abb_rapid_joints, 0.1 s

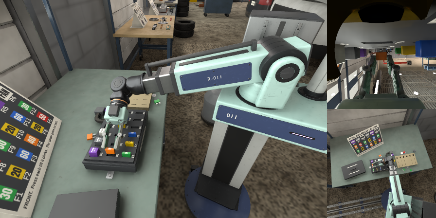R joints 72 74 35 35 64 -87 73, 395 -408 95, 83 34 -43, -38 92 0, 28. Torso joints 709. Base. Camera 646 -88 537, -71 -35 -62, -44 90 0
MoveAbsJ [72.3,74.2,35.3,35.1,64.0,-87.1,73.5], vmax, fine, tool0;
g_MoveTo 27.9;
Set_torso [708.8];
Set_base [0.0,0.0,0.0];

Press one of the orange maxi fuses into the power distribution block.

MoveAbsJ [72.2,72.8,37.3,37.1,63.9,-86.4,72.3], vmax, fine, tool0;
g_MoveTo 18.5;
Set_base [0.2,0.1,0.0];
